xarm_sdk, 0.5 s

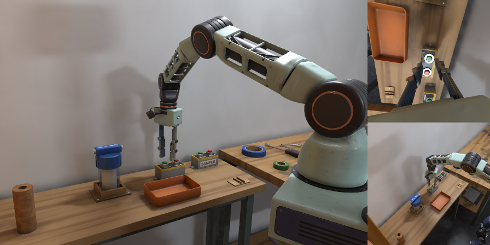R 627 -240 100, 0 0 -100, 100 -2 0, 39. Camera -29 647 505, 53 -81 -24, -83 -56 3
arm.set_servo_cartesian([627.4, -240.4, 100.5, 179.8, -0.1, 88.7])
arm.set_gripper_position(238)

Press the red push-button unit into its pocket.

arm.set_servo_cartesian([622.7, -250.6, 102.6, 179.9, 0.0, 142.7])
